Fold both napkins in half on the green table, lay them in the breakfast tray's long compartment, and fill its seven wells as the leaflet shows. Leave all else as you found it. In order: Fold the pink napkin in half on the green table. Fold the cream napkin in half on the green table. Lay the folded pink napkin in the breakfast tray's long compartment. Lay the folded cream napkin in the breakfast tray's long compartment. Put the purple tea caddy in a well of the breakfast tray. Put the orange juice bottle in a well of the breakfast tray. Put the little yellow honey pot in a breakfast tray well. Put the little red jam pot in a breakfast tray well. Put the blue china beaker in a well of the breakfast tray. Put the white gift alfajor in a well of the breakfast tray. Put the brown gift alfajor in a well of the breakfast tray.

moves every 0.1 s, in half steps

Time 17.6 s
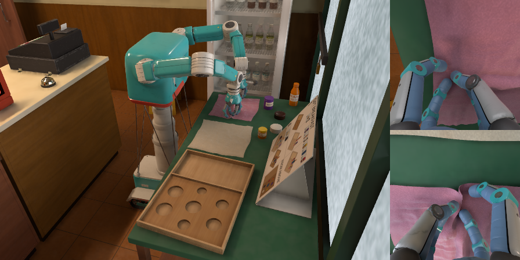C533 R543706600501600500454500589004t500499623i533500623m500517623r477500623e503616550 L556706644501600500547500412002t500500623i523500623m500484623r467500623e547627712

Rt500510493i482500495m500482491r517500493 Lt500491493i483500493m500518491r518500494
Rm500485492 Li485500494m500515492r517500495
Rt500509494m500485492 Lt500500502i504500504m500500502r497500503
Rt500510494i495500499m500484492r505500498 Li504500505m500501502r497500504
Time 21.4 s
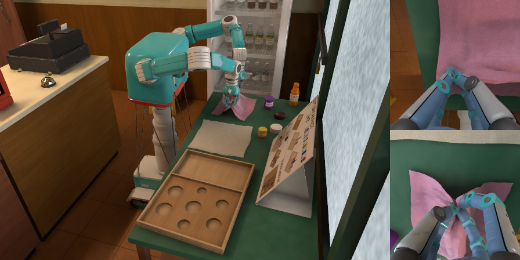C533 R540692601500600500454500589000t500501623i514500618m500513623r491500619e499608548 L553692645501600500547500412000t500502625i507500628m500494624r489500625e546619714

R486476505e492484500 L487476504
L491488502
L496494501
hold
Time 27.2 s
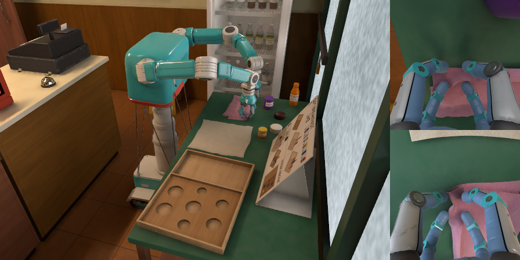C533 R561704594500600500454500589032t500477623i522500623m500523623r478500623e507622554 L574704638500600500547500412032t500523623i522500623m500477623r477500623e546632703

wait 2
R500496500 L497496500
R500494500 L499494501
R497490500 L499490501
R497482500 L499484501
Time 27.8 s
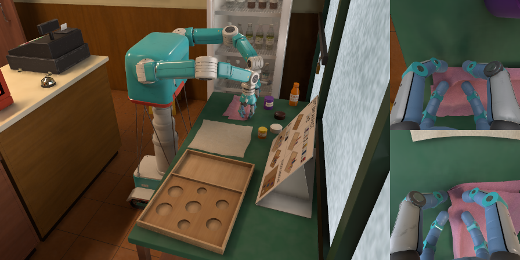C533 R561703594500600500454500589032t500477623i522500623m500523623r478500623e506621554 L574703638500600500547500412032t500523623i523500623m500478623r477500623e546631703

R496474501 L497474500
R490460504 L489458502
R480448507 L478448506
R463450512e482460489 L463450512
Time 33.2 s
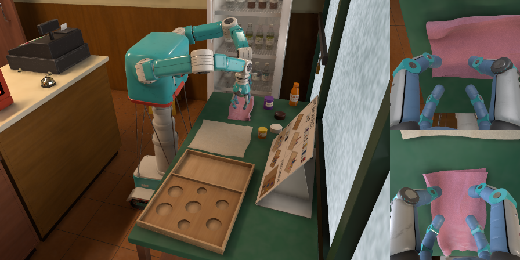C533 R553691598500600499454501589052t500467623i532500623m500533623r468500623e503613551 L559691640500600500547500412052t500533623i533500623m500467623r468500623e546621710

B499500497
B494500489
B488500476
R493494498 L494494500 B482500463
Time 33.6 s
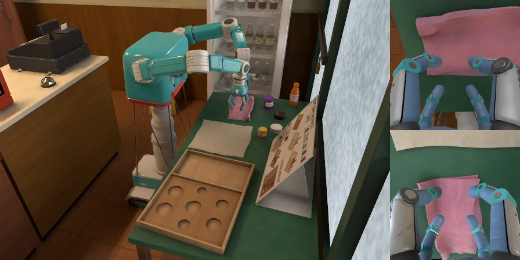C533 R547691595500600499458501591052t500467623i532500623m500533623r468500623e497613551 L555691636500600500543500410052t500533623i533500623m500467623r468500623e545621708

L496496498 B476499451
L499498499 B471498440
R497498500 B467498427
L497496500 B464497414
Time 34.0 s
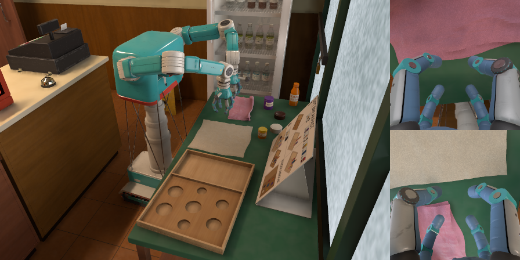C533 R526691587500600499471501596052t500467623i532500623m500533623r468500623e472613549 L540691626500600500531500405052t500533623i533500623m500467623r468500623e540621699

R497498497 L497498497 B462496405
R499498499 B462495399
L500498500500502500500 B462493398
B464491400
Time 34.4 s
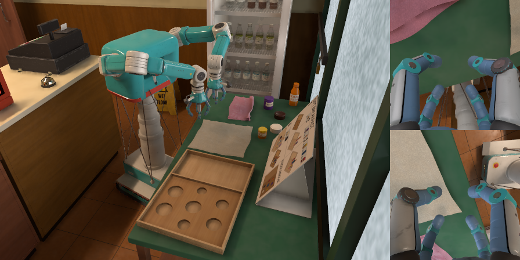C533 R494691577500600499492501600052t500467623i532500623m500533623r468500623e434613552 L516691613500600500509500400052t500533623i533500623m500467623r468500623e532622684

B467488405
B470486412
B475484419
B481482430
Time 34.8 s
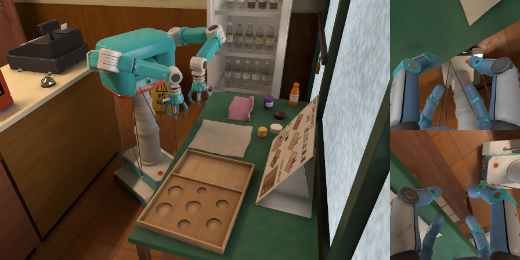C533 R468691575500600499508501600052t500467623i532500623m500533623r468500623e403613561 L496691606500600500492500400052t500533623i533500623m500467623r468500623e523621673

B488481441
B494480453
R501498499 L500498500 B499479467
L501498501500498500500 B504477478
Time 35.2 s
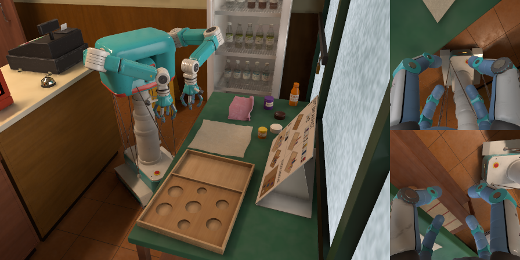C533 R457691572500600500518501598052t500467623i532500623m500533623r468500623e389613565 L488691600500600500483500401052t500533623i533500623m500467623r468500623e520621664

B508476480
B512475484
L501500499 B515473485
R503498503 B518472475
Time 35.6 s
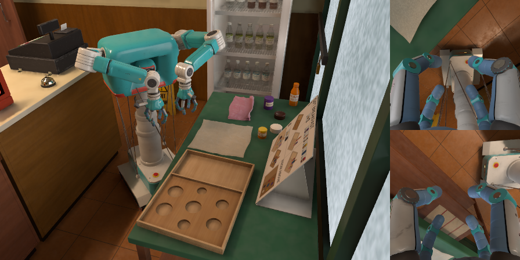C533 R445691562499600499531501595052t500467623i532500623m500533623r468500623e378613565 L480691586500600500470499405052t500533623i533500623m500467623r468500623e520621647

B521471467
R499498499 B523469459
L499500499 B525468452
L497498500 B527465447
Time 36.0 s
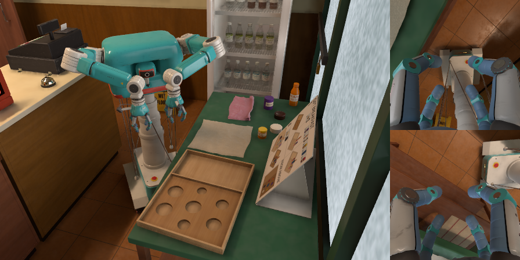C533 R428691548499600500549501587052t500467623i532500623m500533623r468500623e363613564 L466691565500600500452499412052t500533623i533500623m500467623r468500623e518621619

B528463446
R499498499 B528461444
B528458444
R499498501 B527456447
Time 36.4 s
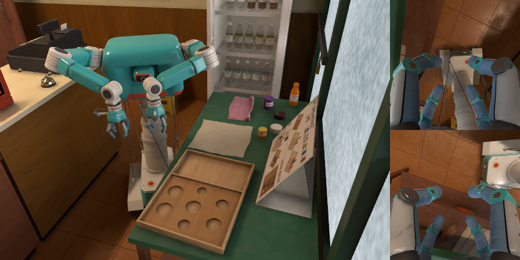C533 R404691536499600500568501574052t500467623i532500623m500533623r468500623e345613566 L445691543500600500433500426052t500533623i533500623m500467623r468500623e508621584

B526453450
B524451455
B522449462
B518447470
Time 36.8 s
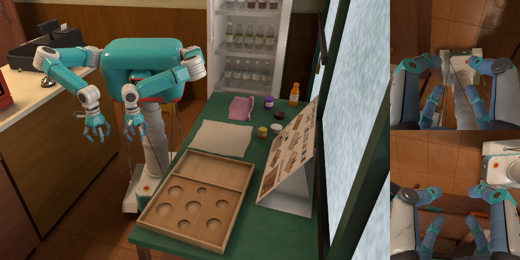C533 R383691529499600500581500559052t500467623i532500623m500533623r468500623e330613571 L425691528500600500420500440052t500533623i533500623m500467623r468500623e494621555

B515445478
B511443487
R501496501 B507441497
B503440508
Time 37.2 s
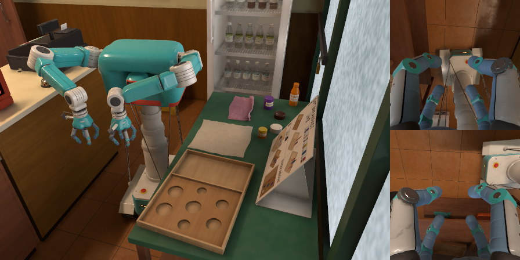C533 R372691526499600500586500551052t500467623i532500623m500533623r468500623e323613574 L414691522500600500415500448052t500533623i533500623m500467623r468500623e483621540

B499439518
R503496503 L503496503 B497438527
R507496502500498500500 B496440521
B496442509
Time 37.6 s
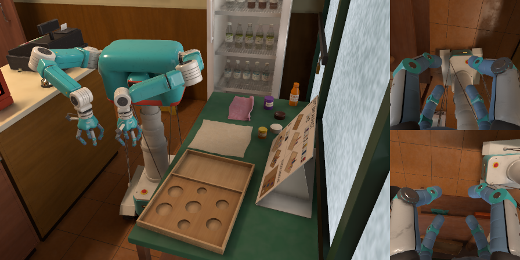C533 R379691523499600500582501557052t500467623i532500623m500533623r468500623e326613568 L421691521499600500418499443052t500533623i533500623m500467623r468500623e488621543

B498442522
B500442539
B501443557
R501498501 L503498500 B501444570
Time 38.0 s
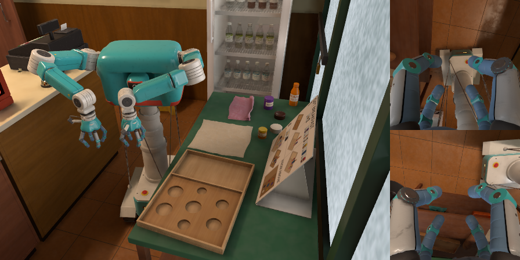C533 R387691518500600500577500563052t500467623i532500623m500533623r468500623e329613561 L429691520500600500423500436052t500533623i533500623m500467623r468500623e492621545

B500446569
R501498499 B501450563
B503453565
B504454582
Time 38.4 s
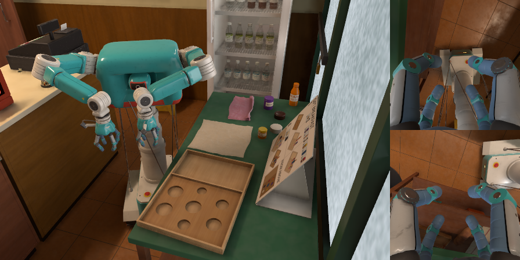C533 R404691512500600500567500574052t500467623i532500623m500533623r468500623e340613546 L445691521500600500433500426052t500533623i533500623m500467623r468500623e504621555

R506496503 L504496502 B505456596
L507498502 B505460592
B506464590
B507467599
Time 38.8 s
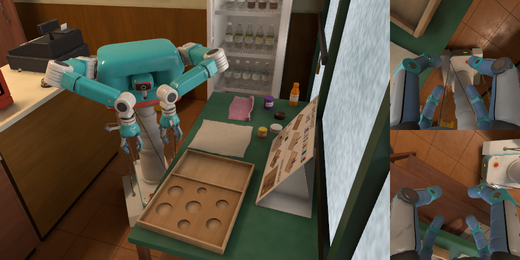C533 R431691509500600500548500588052t500467623i532500623m500533623r468500623e361613528 L469691527500600500452500412052t500533623i533500623m500467623r468500623e519621574

R504498502 L506498500 B508470602
B509474602
B509477603
B510481603
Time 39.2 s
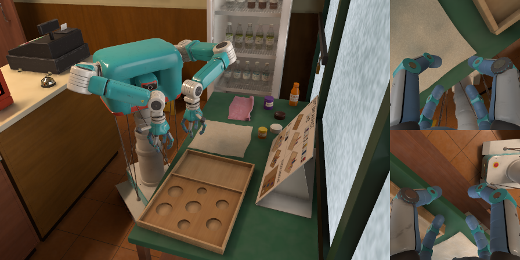C533 R462691513500600500524500597052t500467623i532500623m500533623r468500623e389613513 L494691539500600500476500403052t500533623i533500623m500467623r468500623e530621597

R503498503 B511485598
B512488596
B512491594
B512495589
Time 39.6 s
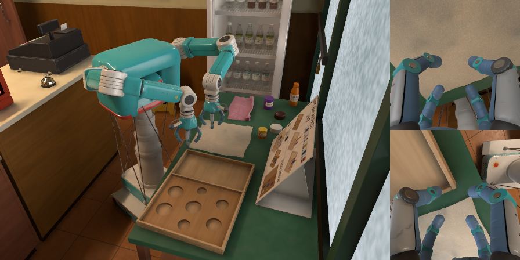C533 R490691523500600500499500600052t500467623i532500623m500533623r468500623e420614504 L515691557500600499501499400052t500533623i533500623m500467623r468500623e535621622

B513498583
B513501576
B513503571
B512506564
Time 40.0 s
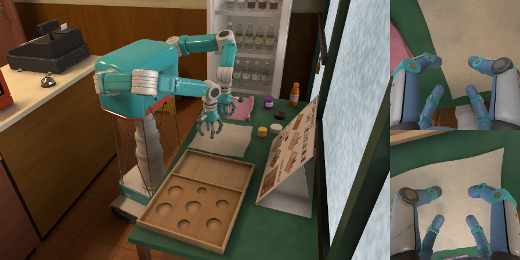C533 R514691537500600500477500597052t500467623i532500623m500533623r468500623e450614503 L530691575500600499524499403052t500533623i533500623m500467623r468500623e535621644

B511509554
B510511545
B508514535
R499498499 B506516526
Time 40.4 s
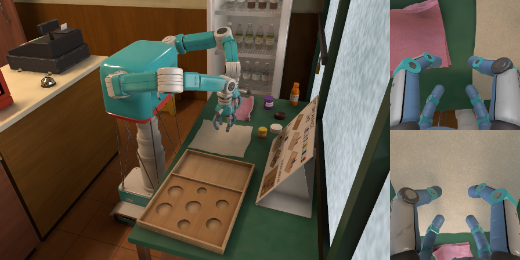C533 R529691549500600500462500593052t500467623i532500623m500533623r468500623e472613507 L539691589500600499538500408052t500533623i533500623m500467623r468500623e533621659

B505517522
B504518517
B502520510
B500520507
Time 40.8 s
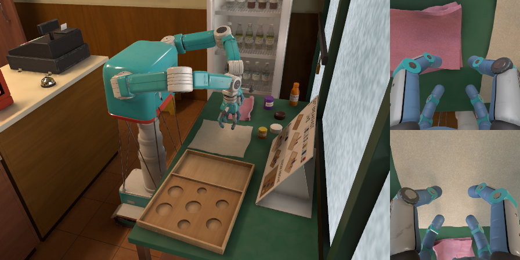C533 R534691553500600500458500591052t500467623i532500623m500533623r468500623e481613508 L542691594500600500543500410052t500533623i533500623m500467623r468500623e532621664

hold
L497496500
hold
hold
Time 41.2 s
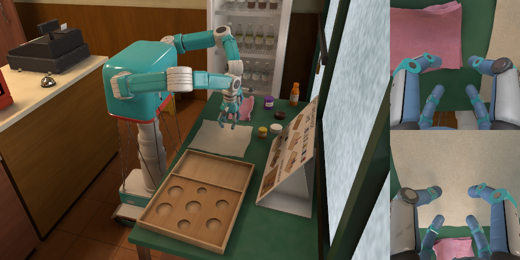C533 R534691553500600500457500591052t500467623i532500623m500533623r468500623e481613508 L542691594500600500543500410052t500533623i533500623m500467623r468500623e532621664

hold
hold
hold
hold
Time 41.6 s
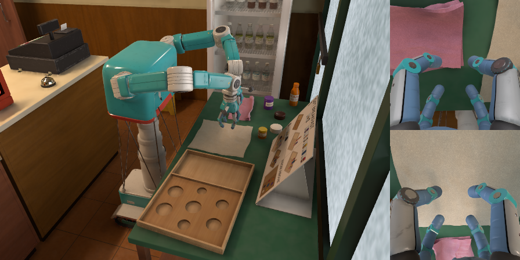C533 R534691554500600500457500590052t500467623i532500623m500533623r468500623e481613508 L542691594500600500543500410052t500533623i533500623m500467623r468500623e531621665

R492498494 L493498493 B500500500
R484496485 L485496484
R470496467500498500500 L477494472500498500500
R460496453500496500500 L471494462500498500500
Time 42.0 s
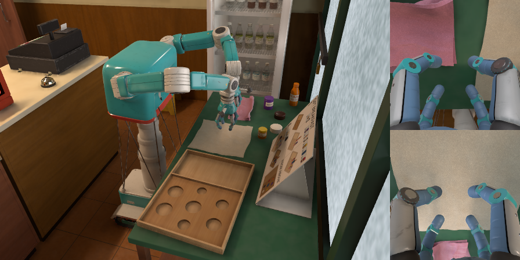C533 R531691550500600499456500590052t500467623i532500623m500533623r468500623e479613505 L539691591500600500544500410052t500533623i533500623m500467623r468500623e531621662

R448494436500496500500 L464496451500496500500
R441494429500496500500e439486439 L463494447
R444494435500496500500e440488446 L463494450501498499500
R453494445500496500500e447492456 L467496457501496499500
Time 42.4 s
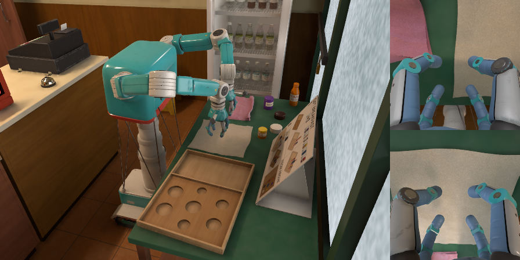C533 R520690536500600500454500589052t500467623i532500623m500533623r468500623e467610492 L532690580500600500546500411052t500533623i533500623m500467623r468500623e528622651

R466496463e463496471 L476496468
R480498478 L484496479
R492496491 L492498491
R496498498 L496498498
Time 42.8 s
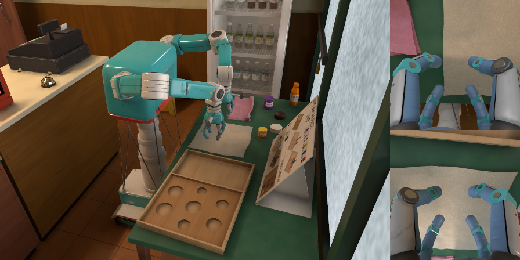C533 R515690530500600500453500588052t500467623i532500623m500533623r468500623e461610488 L528690575500600501547500412052t500533623i533500623m500467623r468500623e525622646

hold
hold
L500498500
R497506500500500497500 L499506499499500499500
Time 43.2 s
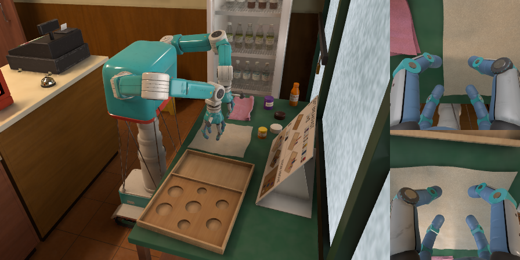C533 R515690530500600500453500588052t500467623i532500623m500533623r468500623e461610488 L529690575500600500547500412052t500533623i533500623m500467623r468500623e525622646

R499516499499500493500 L499516496497502494500
R496530496498502489500 L500532492495502488500
R496540496495504486500 L499542487495504486500
R496546496496502490500 L499546490495504488500
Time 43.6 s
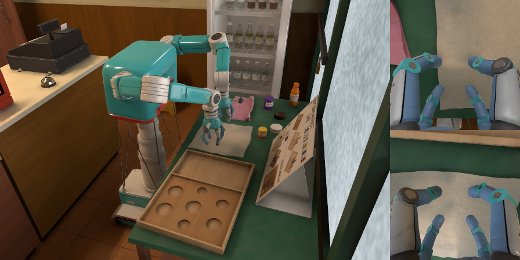C533 R515697529507600498454505589052t500467623i532500623m500533623r468500623e461612486 L529697573507600498545495411052t500533623i533500623m500467623r468500623e525624645

R499542499499500493500 L500544494496502493500
R499534499 L500534497499500496500
R497524500 L499524499
R497512500 L499512499
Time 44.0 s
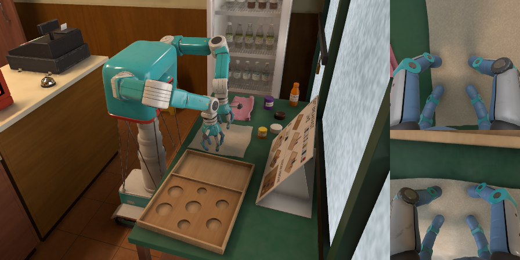C533 R514705528510599497455507589052t500467623i532500623m500533623r468500623e462616486 L529705572511599496545492411052t500533623i533500623m500467623r468500623e525628643

R500504503 L499506501
R501502501
L499504501
hold
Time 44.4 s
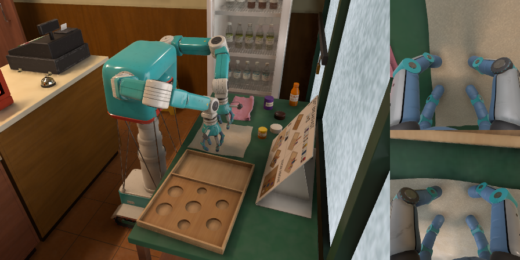C533 R515705528510599497454507589052t500467623i533500623m500533623r468500623e463617486 L529705572511599496544492411052t500533623i533500623m500467623r468500623e525629643

Rm500500501
hold
Ri500500501 Lr499500501
R501502501 L501502501
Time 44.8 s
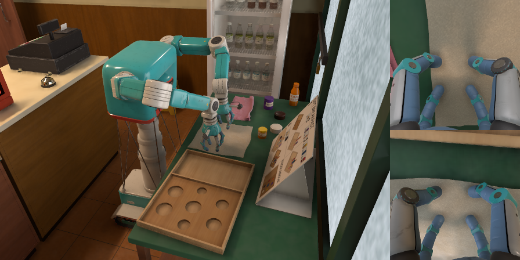C533 R515705529510599497454507589052t500467623i533500623m500533623r468500623e463617486 L529705572511599496544492411052t500533623i533500623m500467623r468500623e525629643

R507502499499502499500 L506502500m500500501
R513500496 L511502498
R517500495500502497500 L517502495
R517500492500502497500 L520502495
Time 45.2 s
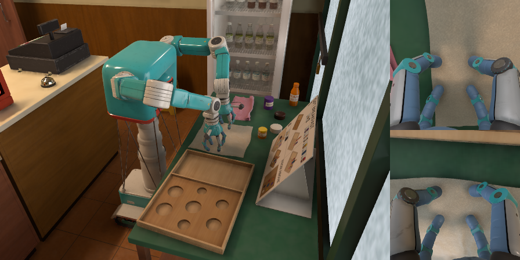C533 R517705528511599497456508589052t500467623i534500624m500533623r468500623e464617487 L531705572510599496544492411053t500533623i533500623m500466623r466500624e525629643

R517500492 L520502495
R516502494500500500500i498500500 L517502495501498501500r501500500
R513504494504500510500 L513504496504498510500m500502500
R507504496507500520500i497500500 L509506498506500519500r502500500
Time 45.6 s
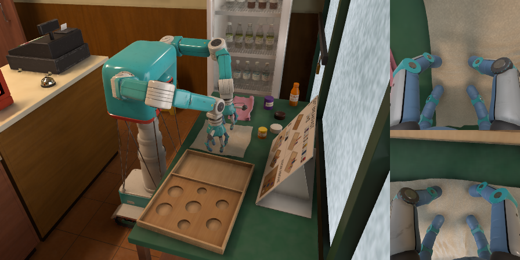C533 R519705527506600498456504590053t500467623i534500624m500534624r468500623e465618487 L534705571505600498545496411053t500533623i533500623m500466624r466500624e525631641

R504504499506500516500 L506504500505500514500
L503502500503500506500
Lr503500499
Ri497500499m500498499 Lm500503499
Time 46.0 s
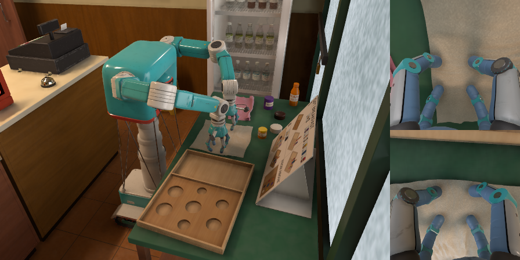C533 R519706527500600500456500590053t500467623i534500624m500534624r468500623e467620488 L534706571500600500545500411053t500533623i533500623m500466624r467500623e524634640

hold
Ri496500499 Lr501500500
Lr499500500
Rm500501500
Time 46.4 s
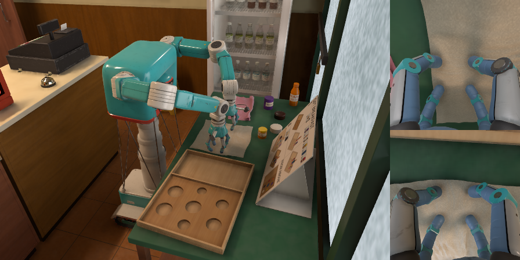C533 R519706527501600500456500590051t500467623i533500623m500532623r468500623e467620488 L534706571500600500545500411052t500533623i532500623m500468623r468500623e524634640

Rt500504500i495500500m500497500r504500500 Lt500496500i497500500m500505500r503500500
Rt500505500m500496500r505500500 L500500500i496500500r504500500
Rt500505500 Lt500495500
Rt500505500i495500500m500496500r505500500 Lt500495500i496500500m500505500r504500500
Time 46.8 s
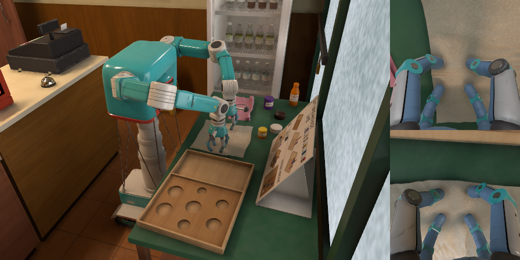C533 R519706527500600500456500590043t500472623i532500623m500529623r472500623e467620488 L534706571500600500545500411046t500528623i529500623m500468623r471500623e524634640

Rt500505500i495500500m500496500r505500500 Lt500496500i496500500r504500500
Rt500505500i494500500m500496500r505500500 Lt500495500i496500500m500501500r504500500
Rt500505500i499500500m500496501r505500500 Lt500495500i496500500r504500500
Rt500505500m500496500r505500500 Lt500495500i496500500r504500500
